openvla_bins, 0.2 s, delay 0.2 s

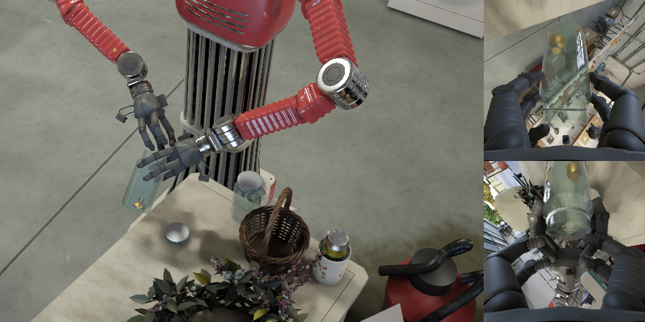R -205 -32 1756, 37 92 -14, 19 7 98, 53, tips 18 -33 133, 18 35 138, -18 30 131, -18 -30 131. L -239 29 1767, -89 44 14, -19 -8 -98, 68, tips 19 44 147, 18 -40 146, -18 -41 147, -18 44 146. Camera 2237, 9 -69 -71

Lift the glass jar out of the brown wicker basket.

128 127 129 128 128 128 116 128 128 128 128 128 128 128 128 128 128 128 128 128 128 128 128 128 128 107 128 128 128 128 128 128 128 128 128 128 128 128
